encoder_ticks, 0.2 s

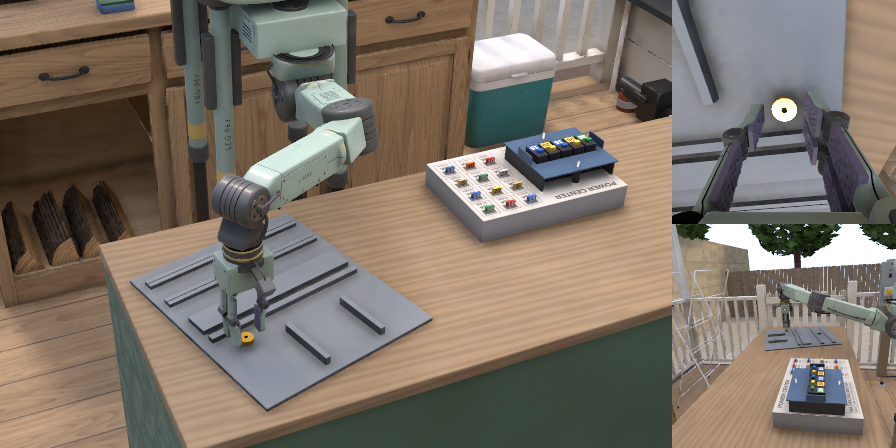R joints 2 107 95 56 73 95 -66, 787 -333 908, 0 0 -100, 14 -99 0, 38. Torso joints 588. Base. Camera 2031 -745 2005, -75 34 -56, 41 91 2
2073,3269,3133,2682,2876,3134,1295,38,588,0,0,2048

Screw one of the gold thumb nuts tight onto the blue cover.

2070,3265,3134,2690,2877,3128,1291,38,587,0,0,2048
